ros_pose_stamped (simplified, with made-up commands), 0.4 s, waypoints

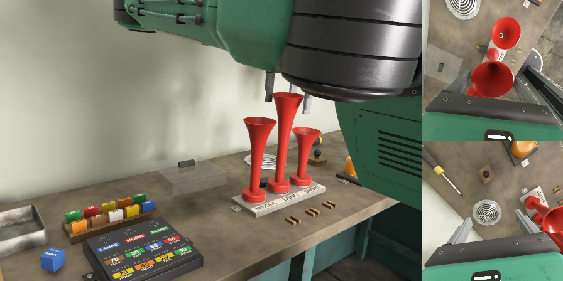R 606 -319 202, 1 0 -100, -92 38 -1, 93. L 471 -117 260, 1 -1 -100, -97 -26 -1, 93. Base. Camera -103 508 412, 78 -55 -30, -56 -83 4
right_pose: {position: {x: 0.6055, y: -0.3193, z: 0.2019}, orientation: {x: -0.555, y: 0.832, z: -0.003, w: 0.003}}
right_gripper: {position: 0.0933}
left_pose: {position: {x: 0.4706, y: -0.1170, z: 0.2602}, orientation: {x: -0.793, y: 0.609, z: -0.007, w: 0.001}}
left_gripper: {position: 0.0929}
base: {forward: 0.0000, left: 0.0000, turn_left: 0.000}

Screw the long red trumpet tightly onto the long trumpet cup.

right_pose: {position: {x: 0.6060, y: -0.3202, z: 0.2012}, orientation: {x: -0.554, y: 0.832, z: -0.002, w: 0.003}}
left_pose: {position: {x: 0.4715, y: -0.1183, z: 0.2602}, orientation: {x: -0.791, y: 0.612, z: -0.009, w: 0.007}}
